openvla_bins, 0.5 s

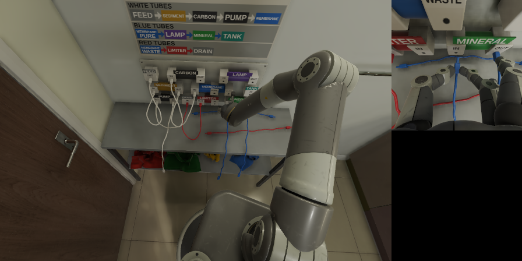R 193 -113 1087, 8 -17 98, 99 10 -7, 7, tips 0 -16 175, 30 95 176, 0 15 178, -30 94 176. Base. Head 22 60. Camera 1770, 0 -50 -86

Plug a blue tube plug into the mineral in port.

128 126 129 128 128 128 0 128 128 128 128 128 128 128 128 128 128 128 128 128 128 128 128 128
